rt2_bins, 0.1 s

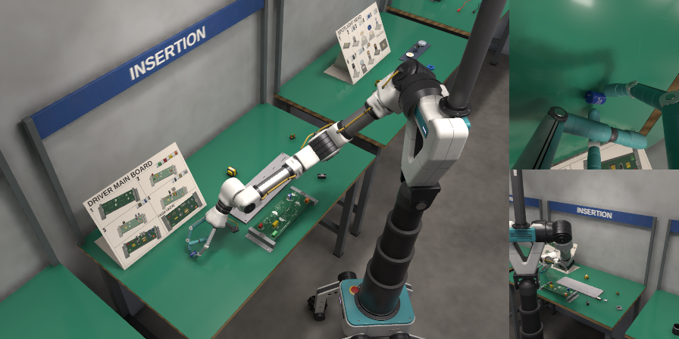R 762 -14 14, 54 35 -76, 64 42 64, 49, tips 0 53 154, 17 9 199, -18 10 199. Base. Camera 578 1031 1513, -3 -70 -71, -100 4 0

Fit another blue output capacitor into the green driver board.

0 128 128 128 128 128 128 183 128 128 128 128 128 128 128 128 128 128 128 128
